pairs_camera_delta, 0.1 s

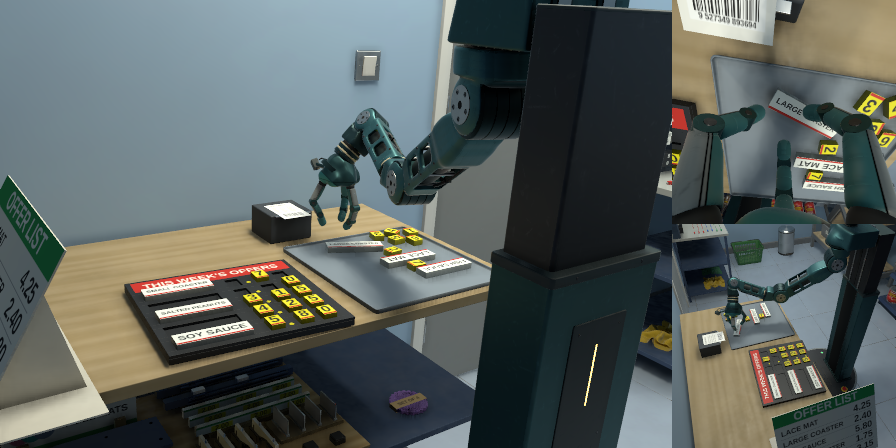R 2 -10 1634, -5 95 32, 98 -2 21, 52, tips 0 -34 153, 30 17 152, -29 17 153. Base. Camera 1377, 5 -95 -32

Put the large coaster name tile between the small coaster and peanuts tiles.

position x=-1 y=+21 z=+7 rotation rx=-0.1 ry=+0.0 rz=+0.0 grip=-1 thumb thumb_x=+0 thumb_y=+0 thumb_z=+0 index index_x=+0 index_y=+0 index_z=+0 middle middle_x=+0 middle_y=+0 middle_z=+0 | base forward=+0 left=+0 turn_left=+0.0
